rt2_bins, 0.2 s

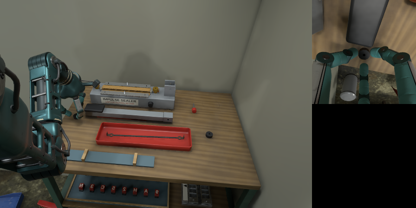R 523 74 30, 0 0 -100, -94 34 0, 29, tips 0 -22 152, 19 11 153, -20 12 152. Base. Camera -88 -204 574, 78 -3 -63, 0 -100 4

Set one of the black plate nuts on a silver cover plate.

0 129 128 119 128 128 128 216 128 129 129 128 129 129 128 128 129 128 128 128
